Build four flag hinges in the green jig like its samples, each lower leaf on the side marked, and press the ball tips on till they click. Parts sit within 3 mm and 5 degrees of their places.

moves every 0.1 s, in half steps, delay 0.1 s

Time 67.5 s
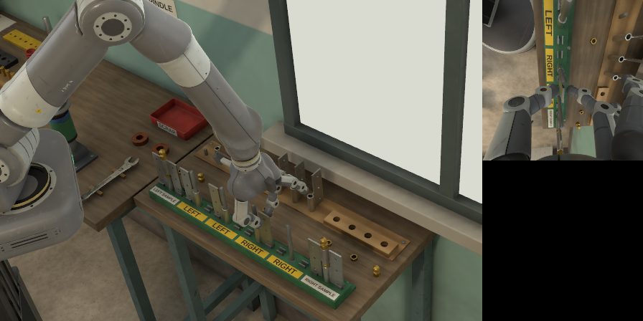C541 R471813556506599509567489573014t500480675i530613666m500518678r470611668e429657524

R501456503500496500500t500499501i500509493r500508493
R507440515500482500500
R515438531500466500500r500503497e477482475
R523450544499452502500e495498479
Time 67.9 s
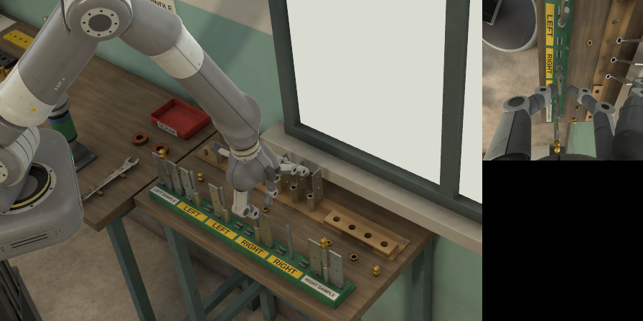C541 R472804557505599510562489577016t500479676i530624658m500518678r470623658e424652522

R528466554497444501500e511512491
R530478559498440499500
R530486561498440499500
R530492561498440499500
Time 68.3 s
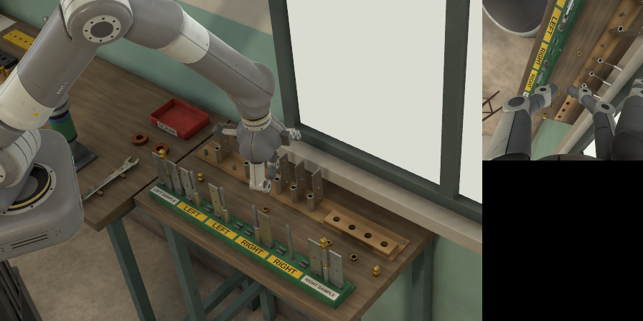C541 R478796568501600510526490596016t500479676i530624658m500518678r470624657e425654519

R531500564498440499500
R531506564498440499500
R530510561500440500500
R528514559501442498500
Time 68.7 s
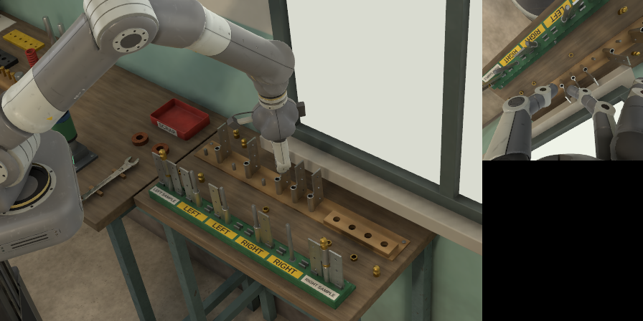C541 R484795582497600507479492597016t500479676i530624658m500518678r470624657e434662524

R527522556499444497500
R525528551499446497500
R520534541501454498500
R514542528501468498500
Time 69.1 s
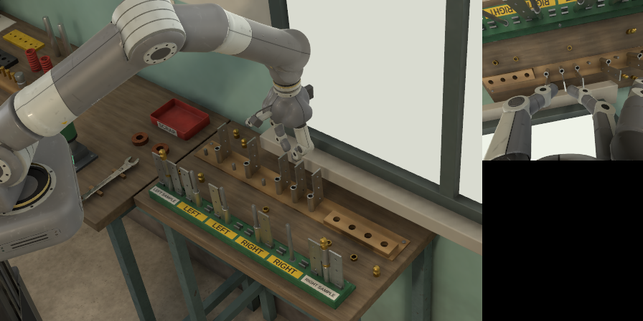C541 R490800595495600505439493579016t500479676i530624658m500518678r470624657e442673530

R509546518501480498500
R503538510501490498500
R501524503
R501510498
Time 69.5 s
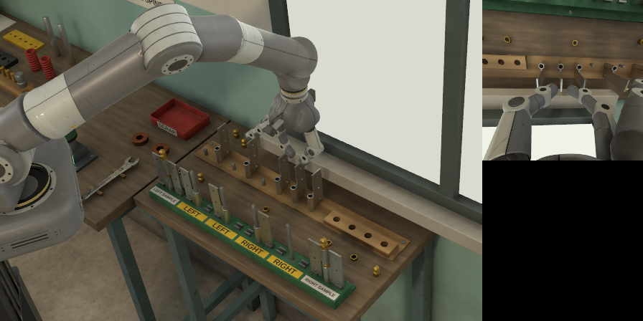C541 R492809599494600504426493567016t500479676i530624658m500518678r470624657e446682535

hold
hold
R498512499
R499524497
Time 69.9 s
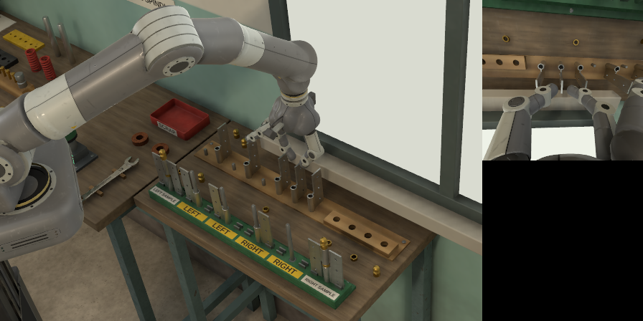C541 R493811599495600504426493567016t500479676i530624658m500518678r470624657e446683535

R501528498501500498500
R501524498t500505500m500496500
R498516499t500506500m500495500
R500510500t500506500m500495500
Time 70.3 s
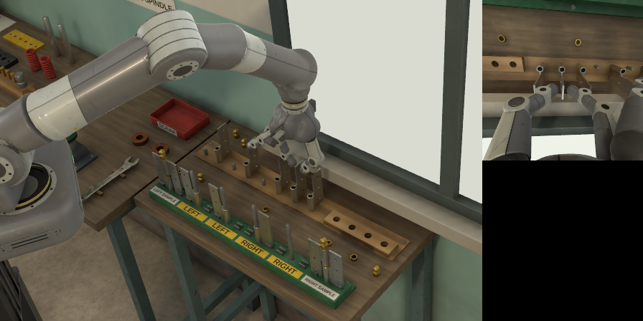C541 R493816599495600504426494567015t500480676i530624658m500518678r470624657e448685535

R500506500t500506500m500495500
R500504500t500506500m500495500
Rt500506500m500495500
Rt500501499m500499499
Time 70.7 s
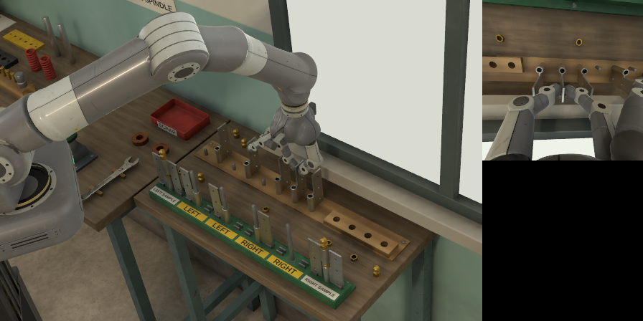C541 R493818599496600505426494567002t500487676i530624658m500512678r470624657e448686536

Rt500507496i500499501m500488494r500499502
Rt500513493i500495504m500478489r500496504
R500496500t500518491i500491507m500472485r500493506
R498476499i500492506r500493506
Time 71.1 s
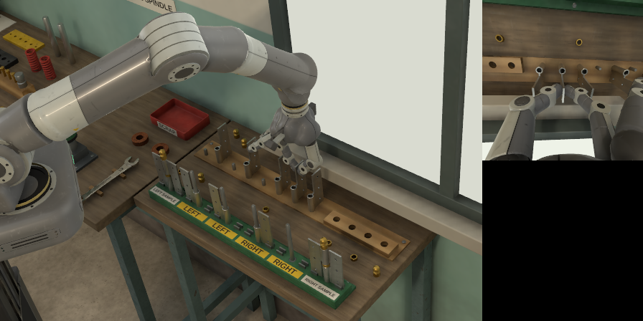C541 R493818599496600505426494567000t500489675i530623659m500510677r470624658e448687536

R498452499500502500500i500492506r500492506
R499426497500510500500i500492505r500492506
R501408492500522500500i500492505r500492506e474444478
R500404483499540502500i500492505r500492505
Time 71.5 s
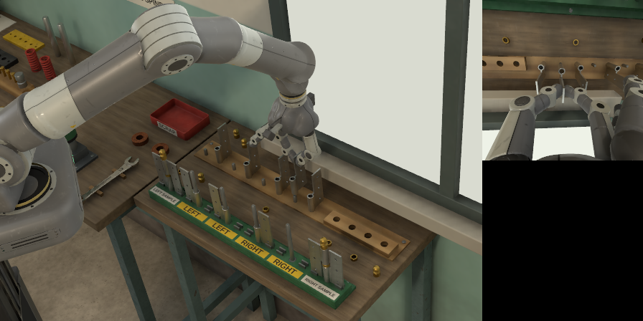C541 R492808599496600505428494569000t500489675i530612667m500510677r470614666e445680534

R499408472501552503500i500492505r500492505
R499414460501558503500i500492505r500492505
R497418446501560503500i500492504r500492504
R496432431501560503500
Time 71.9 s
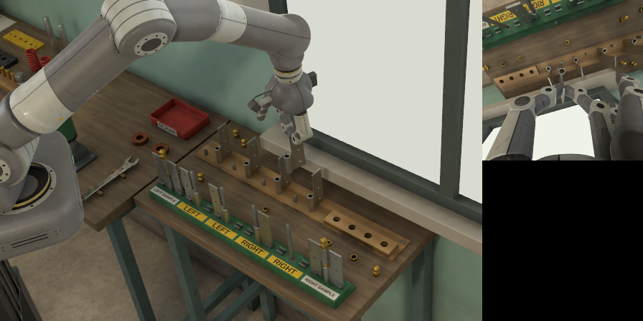C541 R492788593498600507458493591000t500489675i530602673m500510677r470605672e436665528

R496446420499560502500
R497460412499558502500i500497501r500496502
R498474408501558503500
R495486403501560503500
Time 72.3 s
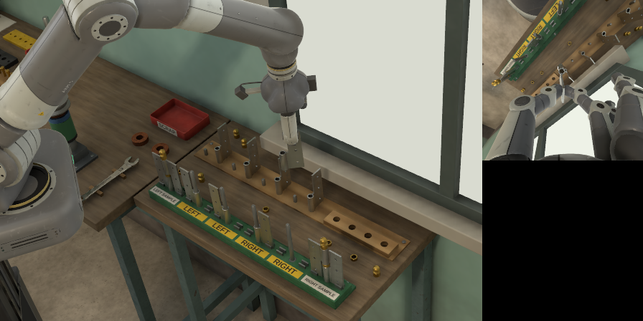C541 R492775576501600508504492600000t500489675i530596676m500510677r470598675e424652520

R495496403502558501500
R495506410500554500500
R495512416499550502500
R496518425499540502500
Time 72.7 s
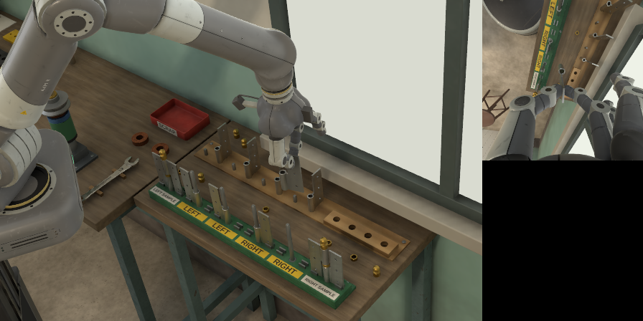C541 R491774554504600509547491588000t500489675i530595676m500510677r470595676e416646515

R498520434500528500500
R499522453500514500500
R499522472500506500500
R499522489
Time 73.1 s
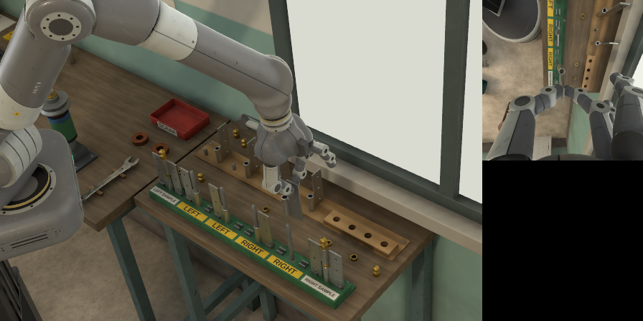C541 R490778540505600508566490574000t500489675i530595676m500510677r470595676e415646511

R499518497
R498510499
hold
hold
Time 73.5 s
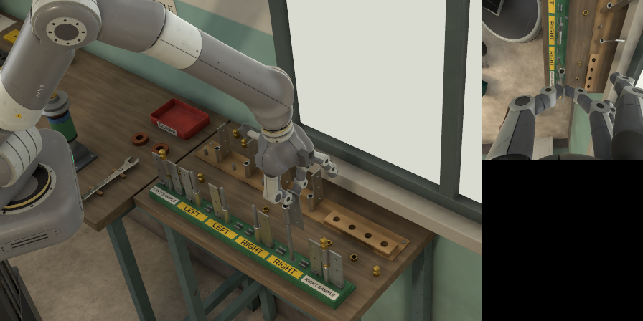C541 R490783538505600508567491574000t500489675i530595676m500510677r470595676e417647510

hold
hold
R500500500
R499504502
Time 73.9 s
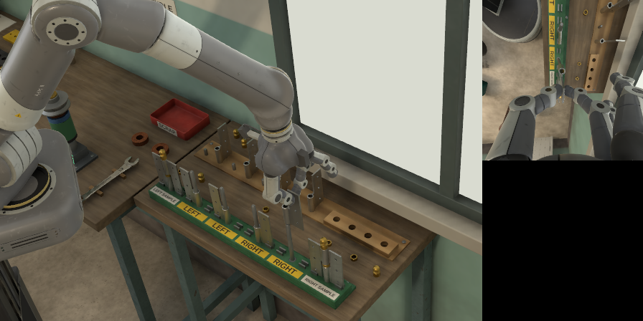C541 R490783538505600508567491574000t500489675i530595676m500510677r470595676e417647510

R497508501
R497510501
R500508500
R500508500
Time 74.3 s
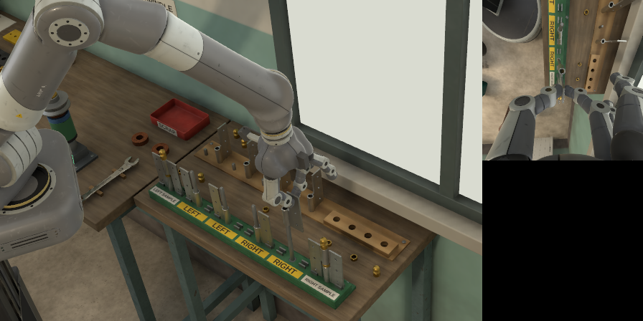C541 R490784539505600508567491574000t500489675i530595676m500510677r470595676e417648510

R500508500
R499508502
R499506502e505506493
hold
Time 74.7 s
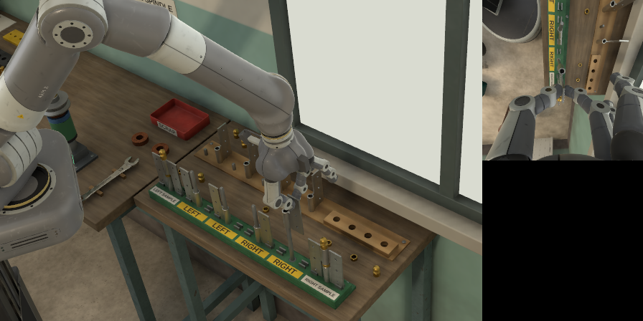C541 R490786539505600508567491574000t500489675i530595676m500510677r470595676e419649510

hold
hold
hold
R501520498
R501544498
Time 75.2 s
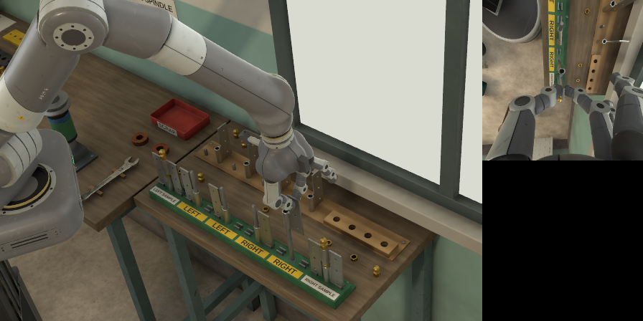C541 R490787539505600508567491574000t500489675i530595676m500510677r470595676e419649509

R500562500
R499566502
R498566499
R500560500
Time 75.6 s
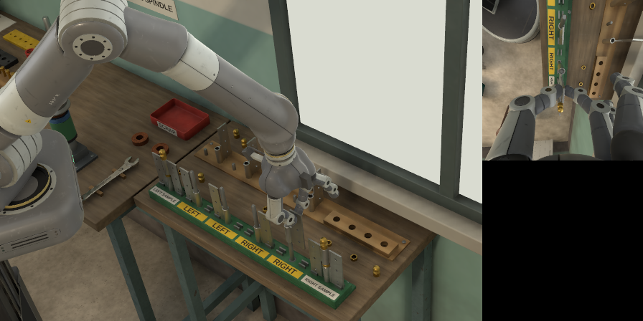C541 R490799539505600508567491574000t500489675i530595676m500510677r470595676e426656509

R500548500
R500532500
R498520499
R498514499t500513494m500480490r500499500
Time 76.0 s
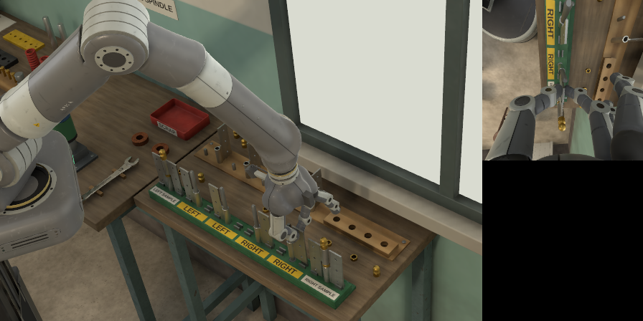C541 R490810539505600508567491574000t500489675i530595676m500510677r470595676e432662510

R500508500t500504498m500493497r500499500
R500504500t500499500m500501500r500501500
Rt500498500m500502500r500501500
Rt500497500m500503500
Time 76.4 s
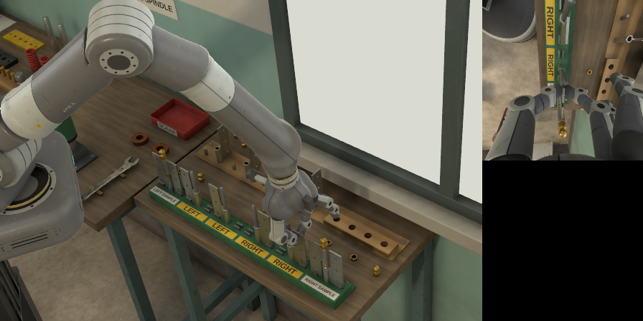C541 R490813539505600508567491574000t500488675i530595676m500511678r470595676e433663511

Rt500496500m500503500
Rt500493500i500514493m500506500r500514492
Ri500520489m500505500r500517490
Ri500520488r500516490
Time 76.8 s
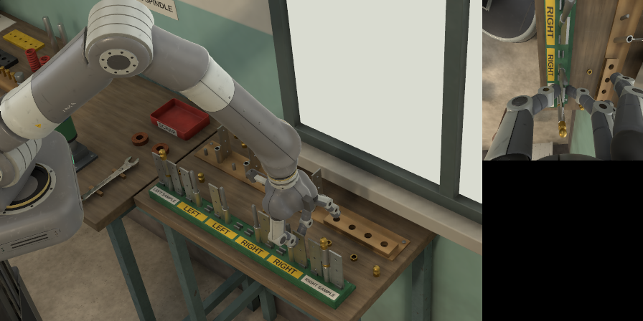C541 R490813539505600508567491574008t500484676i530598675m500515678r470598675e433663511

R500496500i500516489r500516489
R500478500i500511491r500513490
R499456502i500507494
R502432511r500503497
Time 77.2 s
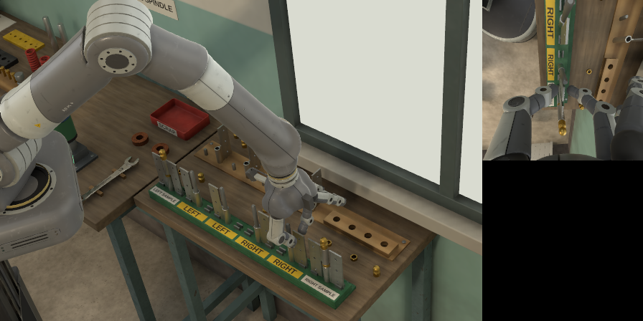C541 R490811539505600508567491574015t500480676i530620661m500518678r470621660e432662510

R509418524497500501500i500502498r500505496
R518426544r500505496
R525444562497500501500i500501499r500504496
R527470562497500503500r500501499
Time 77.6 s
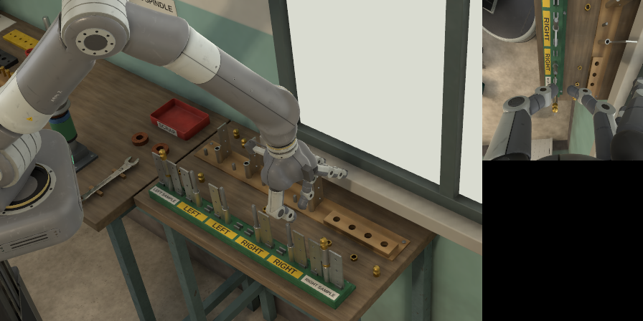C541 R492795544505600507567491574015t500480676i530624657m500518678r470624658e425654513

R522490552r500502498
R514504532
R507508517
R502506507
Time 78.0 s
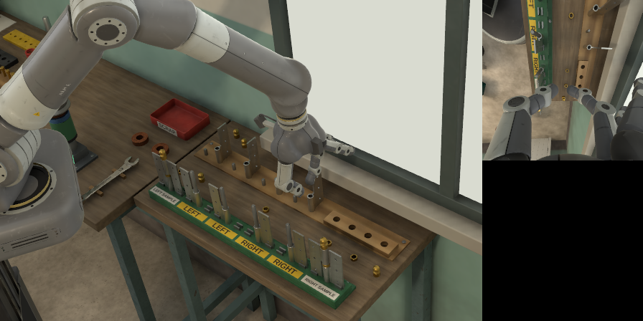C541 R496791555504600505567494574015t500480676i530624657m500518678r470623659e428656520

hold
hold
hold
Rt500496502m500504502
Rt500479507m500521506
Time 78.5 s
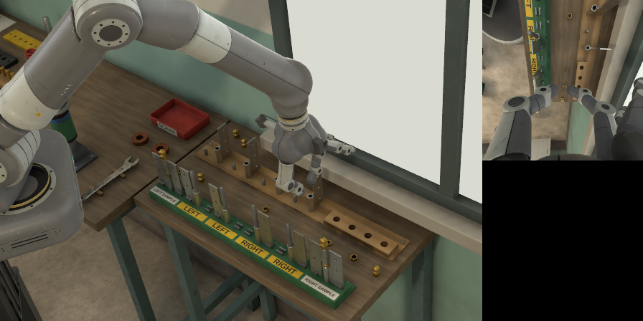C541 R497792556504600505567493574015t500480676i530624657m500518678r470623659e428656521

Rt500458507m500546506
Rt500441501m500560499
Rt500447495m500551494
hold
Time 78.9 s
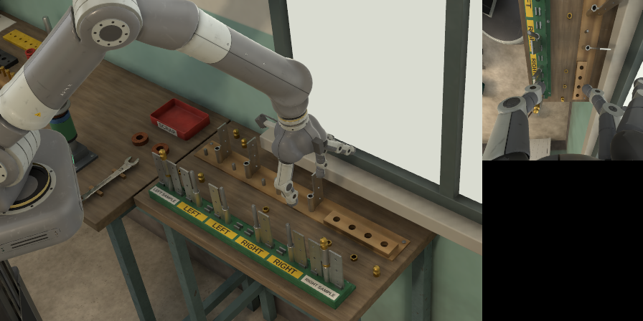C541 R497792556504600505567493574093t500444684i530624657m500560685r470623659e428656520

Rt500481494
hold
Rt500495498
R502496501t500506499m500492500r500502498
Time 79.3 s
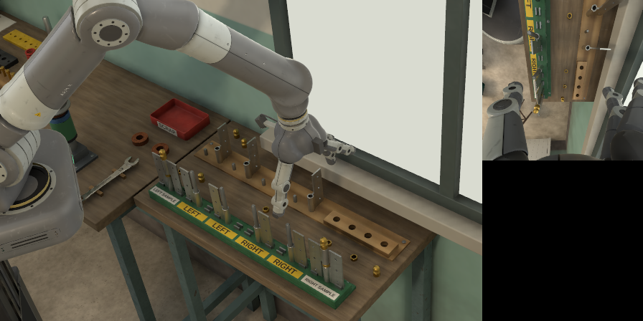C541 R497792556504600505567493574152t500410677i530624657m500590678r470623659e428656520

R504492501t500510499m500488500
R506488500498504499500t500510499m500489499
R510486501498506499500t500509499m500490499
R514488503500508500500t500508500m500489500
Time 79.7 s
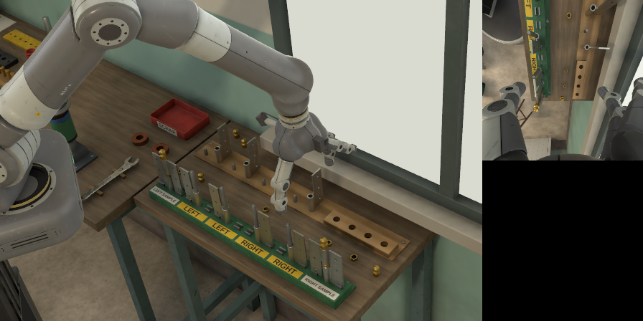C541 R497790556504600505568494573137t500418676i530624657m500578678r470622659e428656521

R516496503500510500500t500507500m500488500
R514504503500512500500t500507500m500488500
R512510502500514500500t500507500m500488500
R510514501500518500500t500507500m500488500
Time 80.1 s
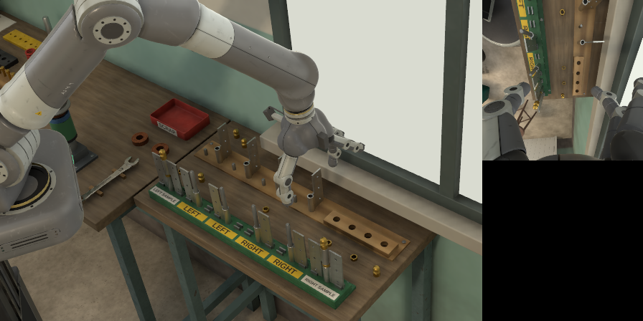C541 R501789557505600504573494568115t500427676i530624657m500565678r470622659e429657522

R508514501501520498500t500508499m500488500
R508516503501520498500t500509499m500488498
R508518503500522500500t500509500m500488493
R508520503500524500500t500509500m500488487
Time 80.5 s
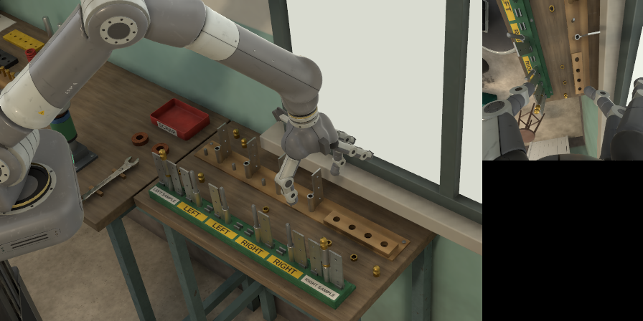C541 R503793557506600504582493556091t500435676i530624657m500550678r470622659e431659525

R506522500500524500500t500510500m500487485
R504522499500524500500t500510500m500489489
R504520499500524500500t500510498m500490495
R504520501500522500500t500512491m500491499
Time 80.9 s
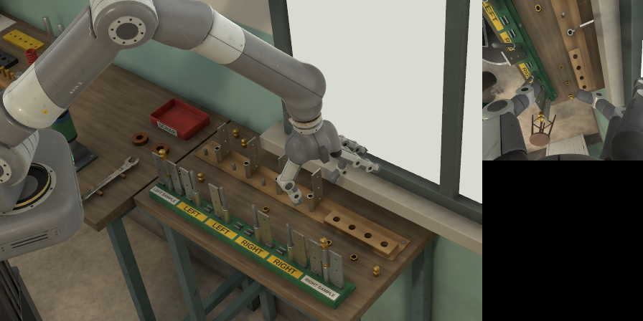C541 R504797557506600503592494540064t500446676i530624657m500533662r470622659e433661528

R504522501500522500500t500512487m500494500
R504522501501524498500t500512484e509512510
R502522501501524498500t500511489e507512509
R500522500500524500500t500508494e508512513
